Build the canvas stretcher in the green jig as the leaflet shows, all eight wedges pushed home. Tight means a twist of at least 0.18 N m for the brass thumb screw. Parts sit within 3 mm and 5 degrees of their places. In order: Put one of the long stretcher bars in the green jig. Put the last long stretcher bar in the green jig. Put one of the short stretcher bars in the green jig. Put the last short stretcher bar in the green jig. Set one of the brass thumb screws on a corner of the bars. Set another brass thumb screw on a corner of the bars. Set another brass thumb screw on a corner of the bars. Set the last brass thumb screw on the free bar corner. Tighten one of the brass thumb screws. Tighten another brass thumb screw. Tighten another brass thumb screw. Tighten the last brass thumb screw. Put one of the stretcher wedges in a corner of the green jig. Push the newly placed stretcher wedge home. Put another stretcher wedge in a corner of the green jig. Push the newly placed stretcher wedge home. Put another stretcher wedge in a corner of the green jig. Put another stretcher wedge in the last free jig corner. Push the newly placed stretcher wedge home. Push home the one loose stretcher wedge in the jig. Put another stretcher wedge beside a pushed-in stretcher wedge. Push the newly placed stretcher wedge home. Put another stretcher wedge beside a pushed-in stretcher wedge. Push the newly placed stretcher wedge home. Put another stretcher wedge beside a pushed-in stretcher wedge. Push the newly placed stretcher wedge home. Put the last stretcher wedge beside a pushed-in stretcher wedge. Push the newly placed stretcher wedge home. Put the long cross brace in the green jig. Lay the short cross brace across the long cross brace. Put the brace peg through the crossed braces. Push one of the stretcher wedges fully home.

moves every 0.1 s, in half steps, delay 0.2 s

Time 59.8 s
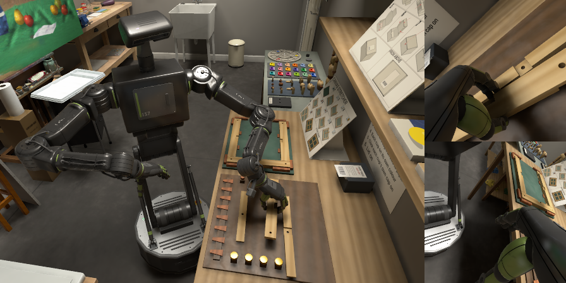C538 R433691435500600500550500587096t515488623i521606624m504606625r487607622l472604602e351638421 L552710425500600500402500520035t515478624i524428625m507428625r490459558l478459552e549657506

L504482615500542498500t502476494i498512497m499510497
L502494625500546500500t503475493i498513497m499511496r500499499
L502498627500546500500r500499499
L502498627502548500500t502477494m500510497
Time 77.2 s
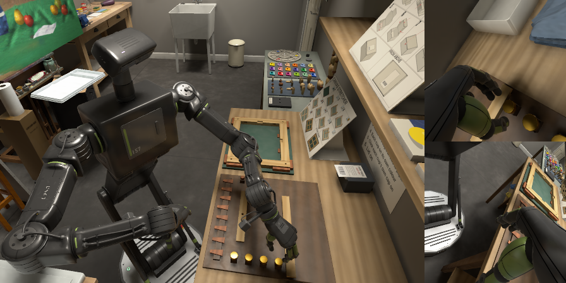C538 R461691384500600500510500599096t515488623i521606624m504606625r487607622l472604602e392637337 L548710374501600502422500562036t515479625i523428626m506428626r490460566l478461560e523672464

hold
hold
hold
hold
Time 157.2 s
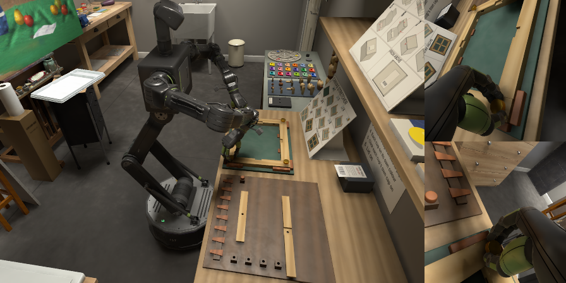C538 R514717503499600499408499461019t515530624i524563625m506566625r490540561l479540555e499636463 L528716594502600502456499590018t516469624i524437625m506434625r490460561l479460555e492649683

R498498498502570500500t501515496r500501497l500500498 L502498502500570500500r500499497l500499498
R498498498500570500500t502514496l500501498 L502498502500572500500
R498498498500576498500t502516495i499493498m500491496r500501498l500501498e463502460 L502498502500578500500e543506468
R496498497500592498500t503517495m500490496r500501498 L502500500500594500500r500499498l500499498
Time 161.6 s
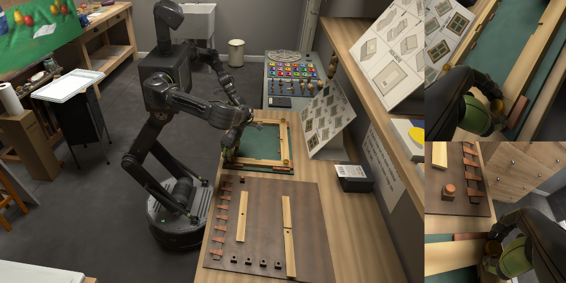C538 R514717503499600499429498429025t515527624i524566626m507567625r490540566l479539559e502635466 L528716594501600502426500567023t515472625i523434626m506432626r490460566l478461559e487659682

R498498500500514500500t500503500m500501500 L498498502500514500500t501490496i500504498m500506497r500500498l501500499
R498498500500514498500t500502499m500498499 L498498500500514500500t501483494i499508497m500509496r500500497l501500497
R498500500502514498500t501510497i499494498m500493498r500500498l500500498 L498498500500514500500t501481493i499509497m500511495
R498500500502518500500t502517495i498490497m499490497r500500497 L498498500500518500500r500500497l501500497
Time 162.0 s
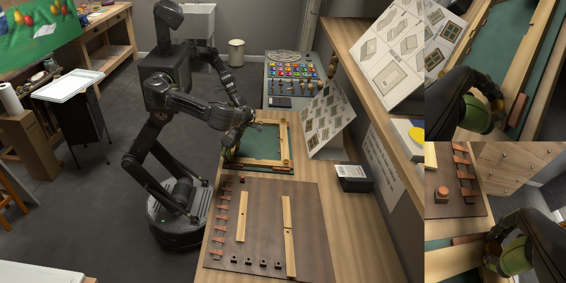C538 R514717503499600499422499437022t515529624i524563626m506567625r490540566l479539559e501636465 L528716594501600502433499575019t516468624i524436625m506433626r490460564l479461558e487657683

R498498500500540500500t502519494i498489496m499489496l501500497 L498498500500538500500t500488496i499506498m500509497r500500497
R498498498500562500500t502512497i498493498m500493498r500500497e484506479 L498498502500560500500l500500498
R498498498500572500500r500500497l501500498 L498498502500572500500i499505499r500500497l500500498
R498498498500574500500r500500497l500500498 L500498502500576500500t500486496i499506499m499509497l500500498
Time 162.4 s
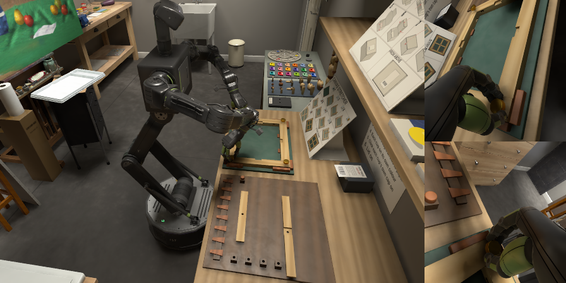C538 R514717503499600499407499462019t515530624i524562625m506565625r490540563l479539557e499637462 L528716594502600502457499590019t516468624i524436625m507433625r490460561l479461555e489653683

R496500497500576498500t503514496i499492497m500492497r500500497l500500498e470506464 L500498500500578500500t500484495i499507498m499510496r500499497l500499498
R498498498500578498500l500500498 L500498500500580500500t500482494i499508497m499511496l500499498
R498498498500590500500r500501497l500501498 L502498500500592500500t500481493i499509497r500499498
R499500496500606500500t503516495i498491497m499491496l500501498e436502441 L502498498500608500500r500499498l500499499e564520441
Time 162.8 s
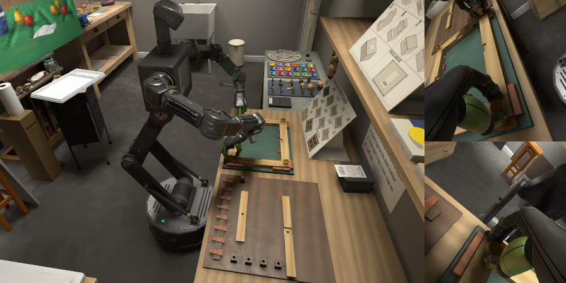C538 R514717503499600499402499518019t515530624i524562625m507566625r490540560l479540554e493639455 L528716594502600501513499599018t516468624i524437625m506434625r490459558l479460553e495653680

R497500495500616498500t503518494i498490497m499490496l500501498 L502498498500618500500t500481494l500499499
R497500495500618498500r499501498e414492437 L503498496500620500500
R497500495500618498500l500501499 L501498494500620500500t499481494r499498499e572502414
R497500495500616498500m500489496r500501499 L503498494500618500500
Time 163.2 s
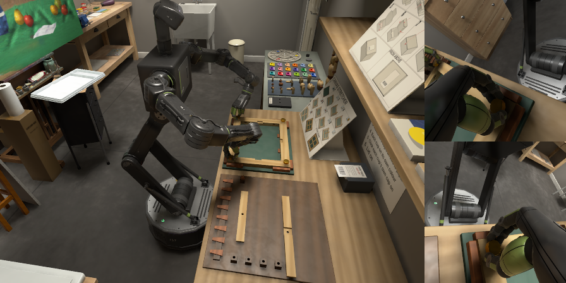C538 R513717503498600499448500585018t515531623i524563625m506566625r490541557l479541552e477639442 L528716594501600499582499557018t516468624i524437625m506434625r490458556l478459551e509657665

R497500495500600498500 L501498496502600498500
R499500496500578498500t502516495i497489496r500502499e449480478 L501498496502580498500e535494444
R499500496498566498500 L499498496500568500500e533476454
R499500496498558498500 L499498496500558500500e530466461
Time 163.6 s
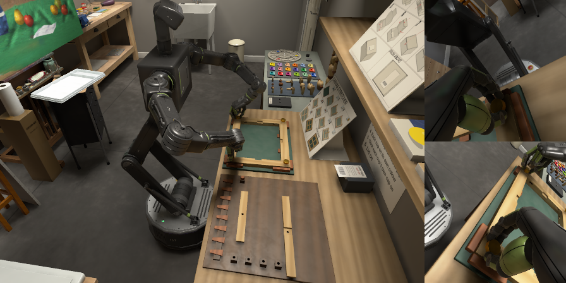C538 R513717503498600501519500598018t516532623i524563626m506566625r490542556l478542551e462636434 L529716594500600498599500486018t516468624i524437625m506434625r490457556l478458551e520656651

R499500496498534498500 L499498496502534498500
L499498496502512498500
hold
Rt500516495i498487496 Lt498482494
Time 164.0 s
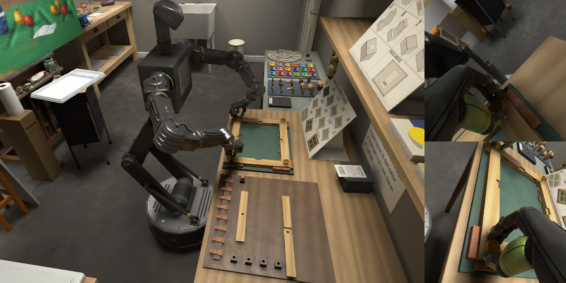C538 R513717503499600501545500589018t517532623i524564625m506566625r490543556l478542551e459633433 L529716593499600499592500460018t516468624i524436625m506434625r490457556l478458551e524652645

Rt500511496i499491497m500492497 Lt498487496i499506498m500508497
R499500494498492500500t500503499i500497499m500498499 L498498498500492498500t499496499i500502499m500502499
R499500494498478500500t500499500i500502500m500501500 L496498497500480498500t500501500i500499500m500499500
R499500494498454500500t500496500i499503500m500503500 L496498497500456498500t500503500i500497500m500497500
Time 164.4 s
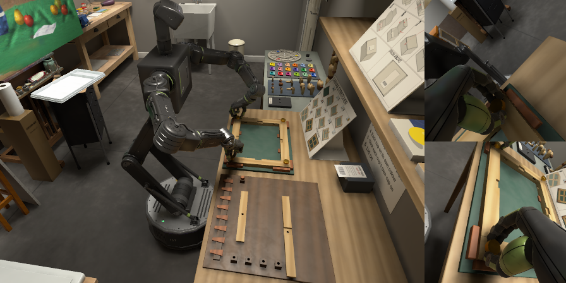C538 R513717503499600501544500590019t517531623i525564626m506566625r490543556l478542551e459633433 L529716593500600499593500462019t516468624i524436625m506433626r490457556l478458551e524652646

R499500496498432500500t499495500i499503500m500503500 L496500499498434500500t500504500i500496500m500496500e479500543
R498500500500416500500 L497500504498420500500
R498500502500404500500 L497498506500408500500m500499500
R498498502500396500500m500500499 L495498505500398500500t500503500m500501500r500501502l500501501
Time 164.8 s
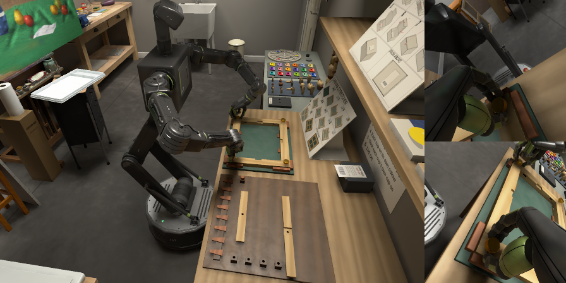C538 R513717502499600500500500600029t516527623i524571626m506571626r490543556l478542551e466636435 L529716593501600499600499505027t516472624i525432625m506429626r490457556l478458551e520652654

R500496502500394500500 L495498503500394500500r501503503l500501503e444492577
R499496504500394500500e581504554 L493498503500394500500t499503500i499499501r500501505
R499498504500394500500 L493500503500394498500r500501503l501501506
R500498502500396500500t500499501i500501500m500499501r500499502l500499501e573498563 L494498501500398498500r500499505
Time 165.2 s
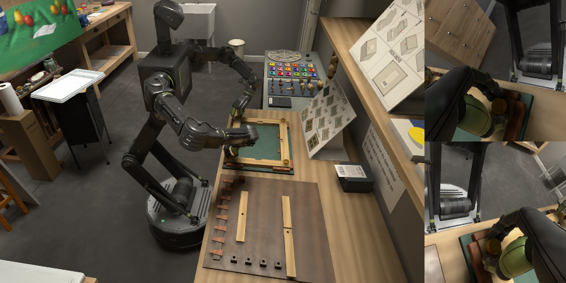C538 R514717502499600500430499571029t516526623i524569626m506571625r490543556l478542551e482639445 L528716594501600500567499574030t516475624i524431625m506430626r490459559l478459553e508651670

R500498500498406500500t499498501r500498506l501498505 L494496499498408500500r500501505l500500503
R500498500498416500500r500498504l500499504 L494498499498416500500r500501505l500500502
R500500500498420500500r500499507l500499503e540492544 L494500499500420500500m501500500r500500502
R498500502500422500500t499499500r500499505l500500502 L493498497500422500500r500500501e464512519
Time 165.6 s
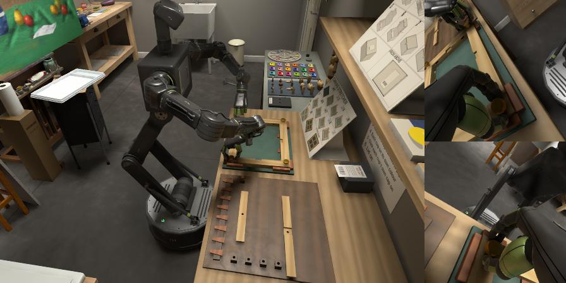C538 R514717503499600500400499508030t516525624i524570626m506570626r490541560l478540555e494638456 L528716594502600501503499600031t515476624i524430626m506430626r490460565l478460558e496648681

R498498502500424500500r500499505 L495498495500424500500e463534511
R498498502500422500500r500500502l500500502 L497498495500420500500l501501501e465552501
R498500500500418500500r500500501 L499498494500416498500e467574490
R498498500500432500500l500500502 L501496496500430498500
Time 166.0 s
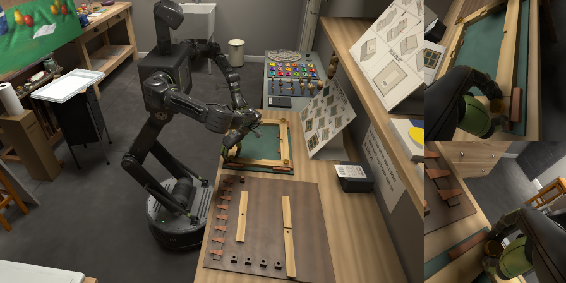C538 R514717503499600499413499451031t515524624i524570626m506570626r490540566l478540557e500635464 L527716594501600502448499585031t515476624i524430626m507430626r490460566l478461559e489654683

R498496500498466500500 L500496498500462498500
Rl501500501
hold
R498500500l501499501 L498500500500500500500
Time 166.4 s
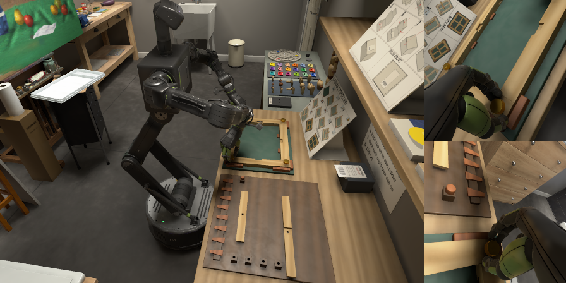C538 R514717503499600499432498426031t515524624i524570626m506570626r490540566l478540559e502634466 L527716594501600502423500564031t515476624i524430626m507430626r490460566l479461560e486662681

L498498500
hold
Rt500504500i500494500m500495500 L498498500t500496500i500506500m500506500
R498498498502506500500t500505500m500494500 L498498500500506500500
R498498498502510500500i500493499m500494499 L498498500500512500500t500496500i500506499m500506499
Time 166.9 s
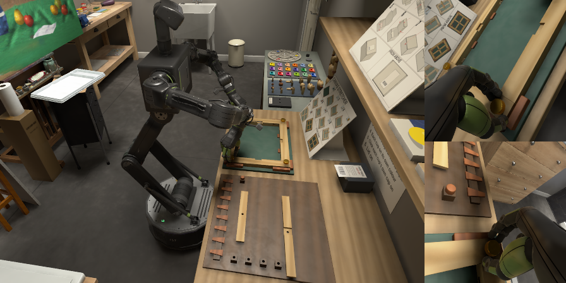C538 R514717503499600498432498427031t515524624i524570626m506570626r490540566l479539560e502634467 L527716594501600502423500564031t515476624i524430626m507430626r490460566l479461560e486662681

R498498500500514500500t500504500m500499499 L498498502500514500500t500496500i500504499m500500499
R498498500500514498500t500502499m500498499 L498500502500514500500t500496500i500501500
R498498500500514498500t501510498i499495499m500494498r500500498l500501498 L496500501500514500500t500498500i500502500m499504499
R498498500500514500500t502517495i498491498m500489497r500500497l500500497 L496498501500514500500t500491497i499506498m499508498r500500498l500500498
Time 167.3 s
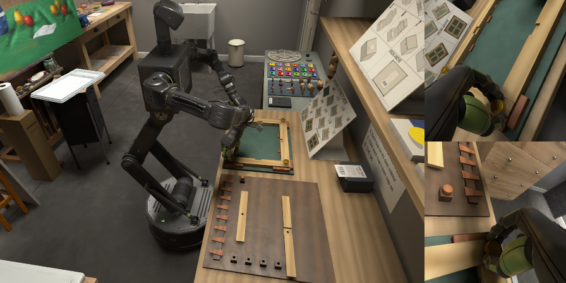C538 R514717503499600499426499432022t515528624i524564625m506566625r490540566l479539560e501635465 L528716594502600502429500570022t515471624i524436625m507432626r490460566l479461560e486660682

R498498500500514500500t503520494i498490497m500489496 L498498500500514500500t501488496i498509497m499510497r500500497l501500497
R498498500500516500500t503520493i498489496m499488495r500500497l501500497 L498498500500516500500t501486495i498510497m500511496
R498498500500536500500t503521493r500500497 L496498501502536500500t501485495r500500497l501499497e514474503
R498498498500560500500l501501498 L498500502502560500500t500484494i499510497m500511496r500500497e527454505
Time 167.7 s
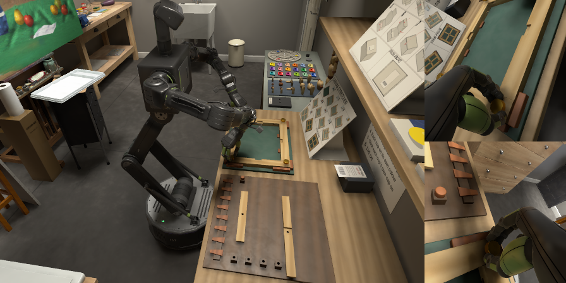C538 R514717503499600499420499441019t514530624i524562625m506565625r490540563l479539557e501636465 L528716594502600502436500577019t516469624i523437625m506434625r490460564l479461558e486658683

R498498498500572500500r500500497l500500498 L498500502500572500500t500483494l500500498e535454499
R498498498500574498500 L499498504500574500500r500500497l500500498
R498498498500574498500r500501497l500500498e472506466 L502498502500574500500l500500498
R499498496500576500500 L502498502500576500500
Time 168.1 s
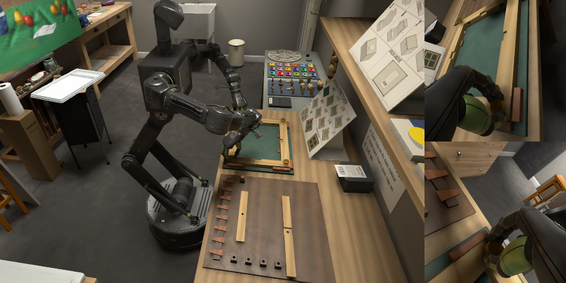C538 R514717503499600499402499481018t514530624i524562625m505564625r490540560l479540554e497638459 L528716594502600502475499597018t516469623i524438625m506434625r490460561l479461555e492650682

R499498496500586500500 L502498502500588500500r500499498l500499498
R499498496500602498500r499501498l500501499e440500442 L502500500500604500500
R497500495500614498500 L504498499500616500500
R497500495500618498500e415496435 L504498499502620500500r499499499l500499499e575516417
